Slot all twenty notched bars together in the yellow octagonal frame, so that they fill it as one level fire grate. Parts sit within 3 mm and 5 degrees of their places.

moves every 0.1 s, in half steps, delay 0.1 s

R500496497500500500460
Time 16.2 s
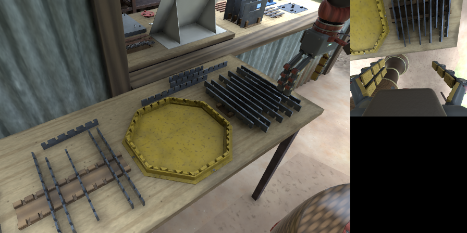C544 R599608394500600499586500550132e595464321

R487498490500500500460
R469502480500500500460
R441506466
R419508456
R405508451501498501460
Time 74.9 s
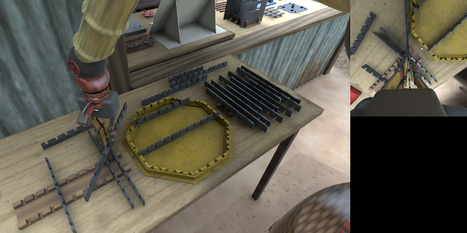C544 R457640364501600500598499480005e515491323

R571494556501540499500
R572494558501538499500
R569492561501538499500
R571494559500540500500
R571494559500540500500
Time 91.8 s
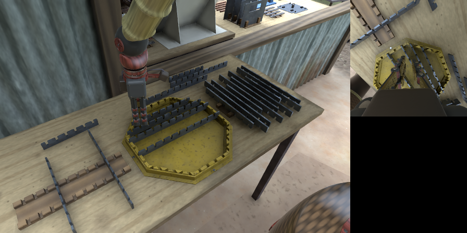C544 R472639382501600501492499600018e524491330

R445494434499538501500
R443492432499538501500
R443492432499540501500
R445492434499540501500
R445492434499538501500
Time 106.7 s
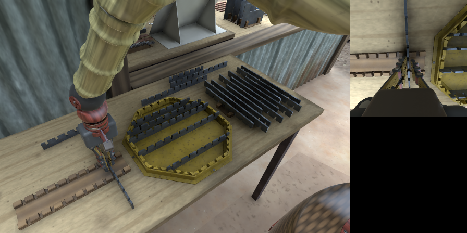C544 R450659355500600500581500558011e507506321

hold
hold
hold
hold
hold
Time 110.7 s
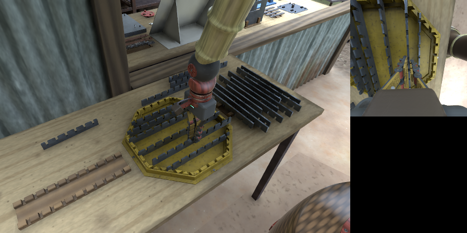C544 R521651376502600500558499419005e546486338

R503504500
R501512499
R501516499
R501512499
R506506494
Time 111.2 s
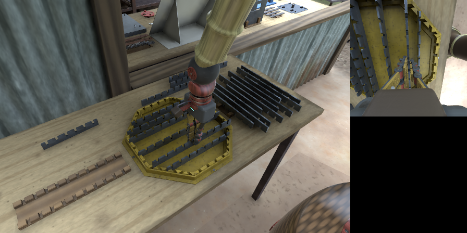C544 R521654376502600500558499419005e544489340

R507500490
R500496497
R493496501
R494498500
R501500496
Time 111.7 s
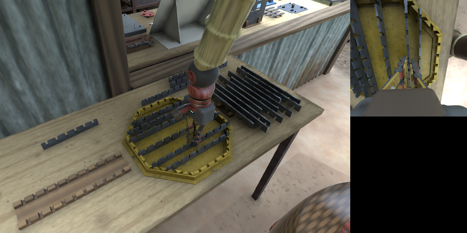C544 R521655376502600500558498419005e544490340

R504506496
R506510497500500503500
hold
hold
hold
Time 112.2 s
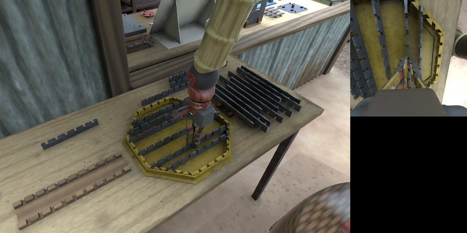C544 R521658376500600500558500418005e544491341

R504496499500500500512
hold
hold
Re489504514
hold
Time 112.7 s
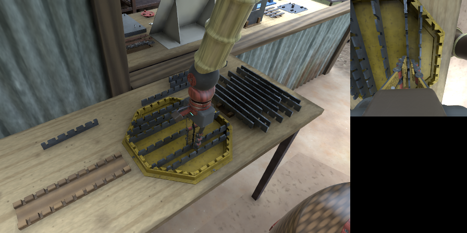C544 R521657376501600500558500418018e544491341

hold
hold
hold
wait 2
R501478499
R501456501
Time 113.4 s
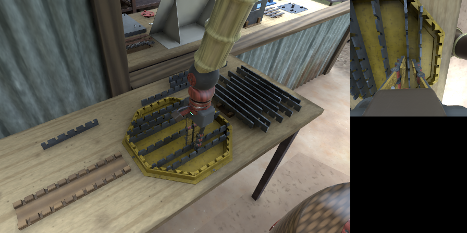C544 R521657376501600500558499418018e544490341

R497434514
R493426530
R483434557
R475450579
R471468592499498499500
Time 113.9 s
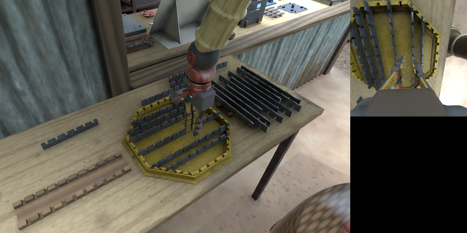C544 R518642384500600500558500418018e547483339

R468476595
R469482593
R469484593
R473486589
R475488582
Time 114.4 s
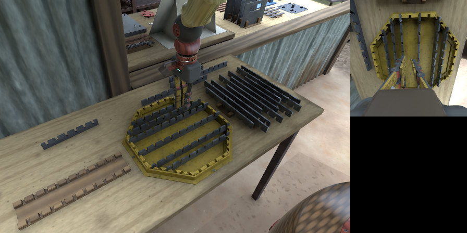C544 R509638408501600499559498419018e545492347

R480490565501500501500
R486492545
R494494523
hold
R503496497
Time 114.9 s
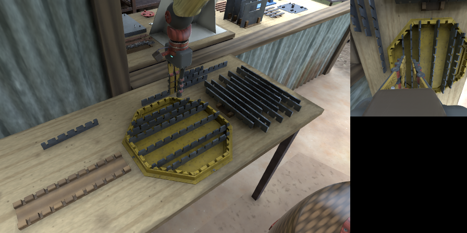C544 R505637421501600499559499419018e544498351

hold
hold
hold
hold
R501498499
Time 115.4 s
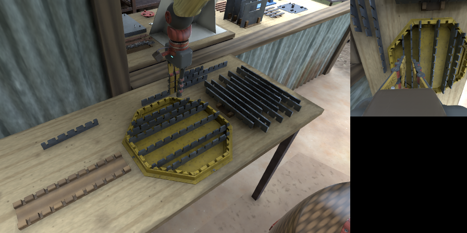C544 R505637421501600499559499419018e544497351

hold
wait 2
B501500500
B506499500
B512498500
B518498500
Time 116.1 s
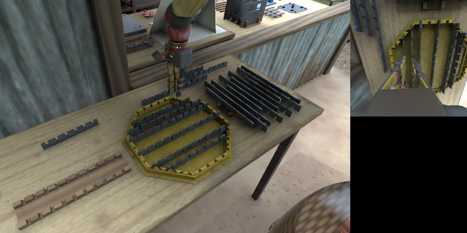C544 R504636423501600500559499419018e543498354

B523497500
B528496500
B531496500
B532496500
B532495500
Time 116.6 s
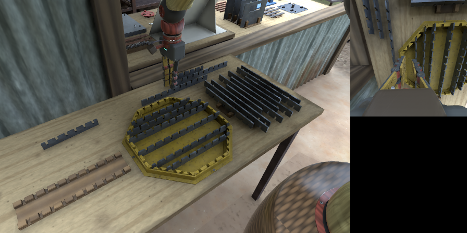C544 R498637436501600499559499419018e538498367

B531495500
B529496500
B525497500
B520498500
B514498500
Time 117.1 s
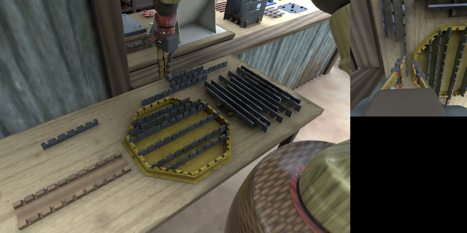C544 R493637449501600499559499419018e533497379

B508499500
hold
hold
hold
hold
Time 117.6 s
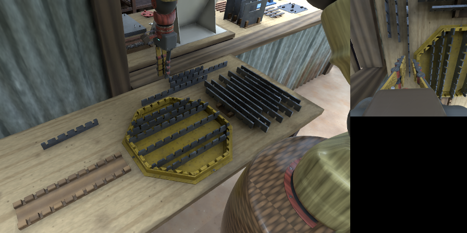C544 R493636450501600500559499419018e532497381

R503500503
R517508508
R531520517
R550536527
R559548534
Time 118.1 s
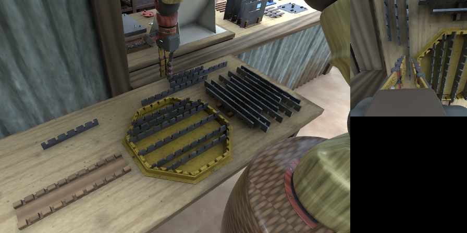C544 R498641454501600499559499419018e534501384

R557560534
R542566525
R524560513500500500500
R508546503
R501534499
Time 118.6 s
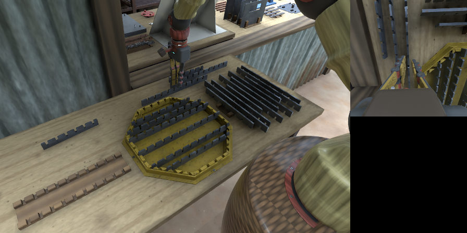C544 R507657460501600498559498419018e537513392

R500528497
R501516496
hold
R501496499
R501496499500500500482
hold
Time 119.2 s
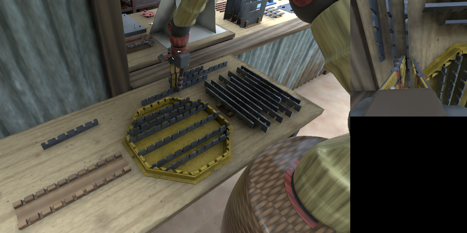C544 R506661460501600499559498419018e537516393

hold
hold
hold
hold
hold
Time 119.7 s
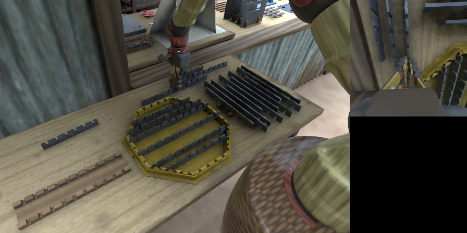C544 R506661460501600499558498419006e537516393

hold
hold
hold
hold
R503478497
R503456497
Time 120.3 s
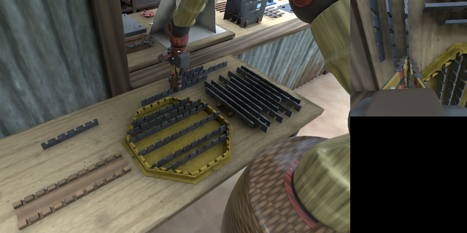C544 R506661460501600499558498419005e537515392

R500426497501500501500
R501406487
R501412459
R501430425
R501460400500500497500
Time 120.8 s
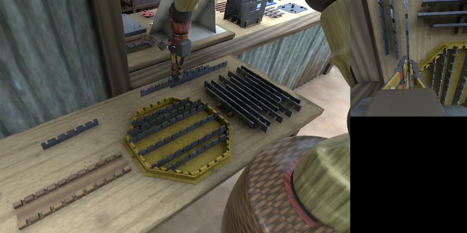C544 R507644454500600499559499419005e539498384

R498472394
R500488390
R500492390500500500500
R503496390
R503496390
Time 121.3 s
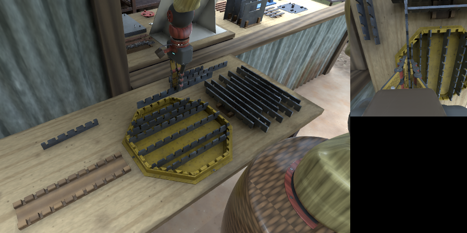C544 R507640427501600501558500419005e537484370

R504500391499500499500
R501506394
R501522405499500499500
R503538421
R503544455
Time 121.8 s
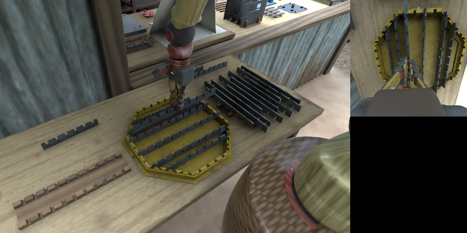C544 R507643401503600501558500419005e533481361

R504540482
R503520500
hold
hold
R503492497
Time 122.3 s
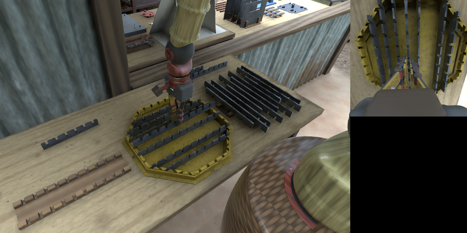C544 R507651397502600501558499419005e531484363

hold
hold
R501498501
R503500500
R503504500
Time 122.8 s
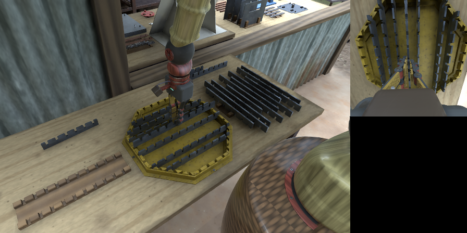C544 R507651397503600501558499419005e530485363

R503506500
R503506500
R503506500
R500504497
R497502494
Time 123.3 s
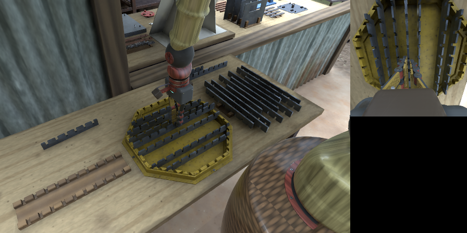C544 R507654397502600501558499419005e529487365

R499502496500500503500
R500504497499500504500
R501508499
R503508500499500501500
R503504500
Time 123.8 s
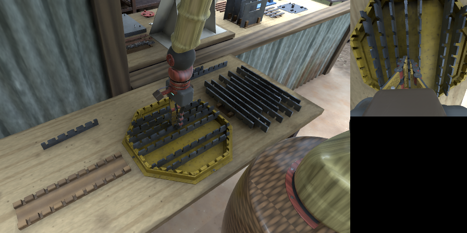C544 R507657397501600500558500419005e529489366

hold
R503496497
hold
R503498497500500500512
hold
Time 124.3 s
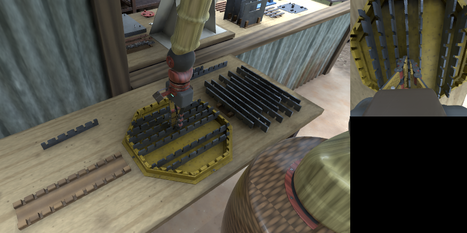C544 R506658397500600500558500419005e529490367

hold
hold
hold
hold
hold
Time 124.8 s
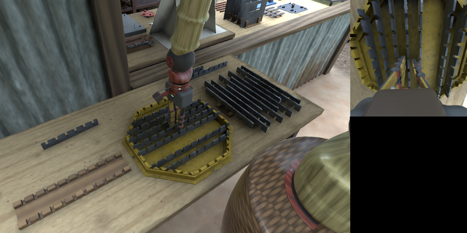C544 R506658397501600500558499419018e529490367

hold
R503476500
R504454501
R504432518
R509426537
R512436568
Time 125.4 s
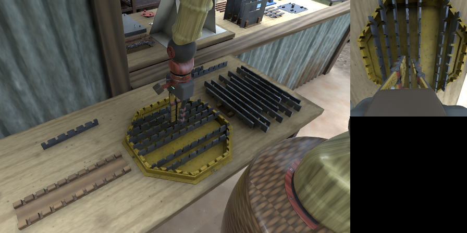C544 R507646400500600500558500419018e534482363

R516456589499502501500
R514472605
R516482606
R517488605
R519490603501502499500
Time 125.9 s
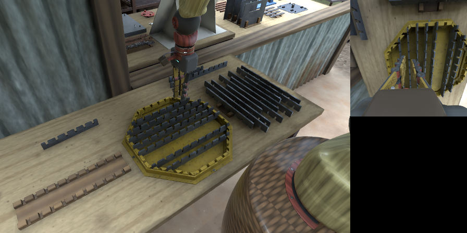C544 R510640426500600499557499418018e540484372

R519490603
R517490605
R517492605
R516492603
R516492603503502500500
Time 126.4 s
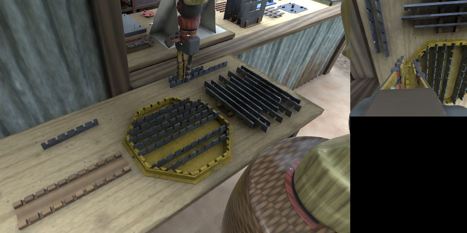C544 R514638453500600498557499418018e544495384

R516492603
R516492603
R514492602500502500500
R514492599
R513492592
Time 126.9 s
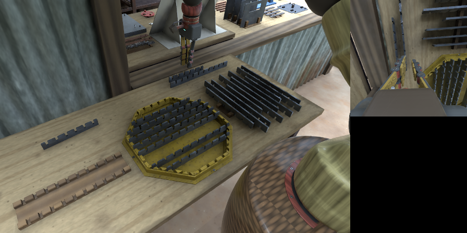C544 R517637480500600498555498417018e546512396

R512494571
R509494545
R503494520
hold
R500494497
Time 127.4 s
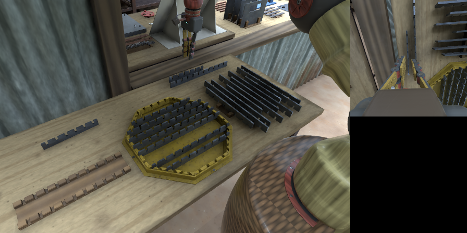C544 R519637492500600498555498417018e548522400

hold
hold
R500498497
R499498496
R497496494
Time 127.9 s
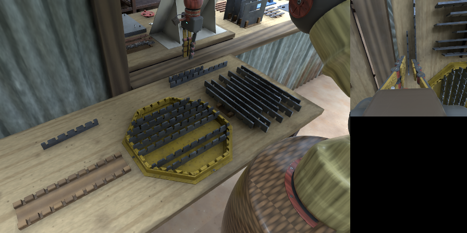C544 R519637492500600499555499417018e548522400

hold
hold
hold
R500516497
R499536499
R499564496
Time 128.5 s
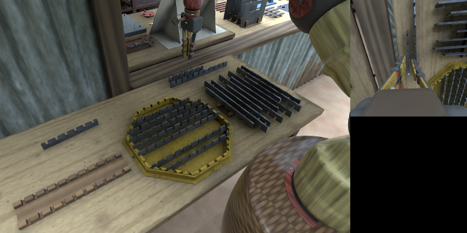C544 R519639491500600499555499417018e547525401

R497572497
R499570496
R500556497
R500540497
R501530496
